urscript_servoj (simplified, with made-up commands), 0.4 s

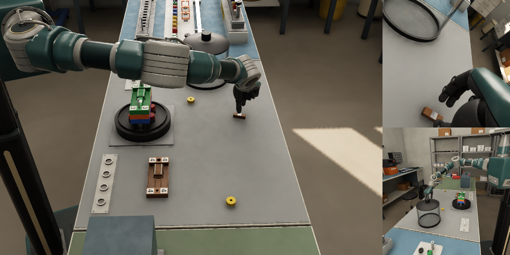R joints 96 43 -125 76 -47 32 132, 633 -183 50, 0 0 -100, 59 81 0, 26, tips 15 26 124, 23 67 125, 7 67 125, -10 40 66, -22 39 60. Torso joints 736. Base. Camera 106 -1089 832, 28 71 -65, 93 -37 0
servoj([1.6823, 0.7576, -2.1795, 1.3192, -0.8116, 0.5518, 2.3032])
rq_move(186)
set_thumb([0.015, 0.026, 0.124])
set_index([0.023, 0.067, 0.125])
set_middle([0.007, 0.067, 0.125])
set_ring([-0.010, 0.040, 0.066])
set_little([-0.022, 0.039, 0.060])
set_torso([0.736])
set_base([0.000, 0.000, 0.0000])

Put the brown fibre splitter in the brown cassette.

servoj([1.6418, 0.7480, -2.1733, 1.2977, -0.8056, 0.5255, 2.2916])
rq_move(206)
set_thumb([0.015, 0.031, 0.124])
set_index([0.023, 0.063, 0.125])
set_middle([0.007, 0.063, 0.125])
set_ring([-0.010, 0.040, 0.065])
set_little([-0.021, 0.039, 0.060])
set_base([0.000, 0.000, -0.0001])
